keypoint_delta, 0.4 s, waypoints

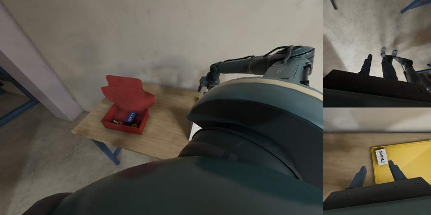R 310 476 635, 1 95 31, 100 0 -4, 64. L -446 429 -118, 1 100 1, 69 -1 72, 29. Base. Head -46 46. Camera 602, 0 72 69, 100 0 0

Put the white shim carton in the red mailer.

R522545503496500499505499501 L500500501 B500500500 E500500
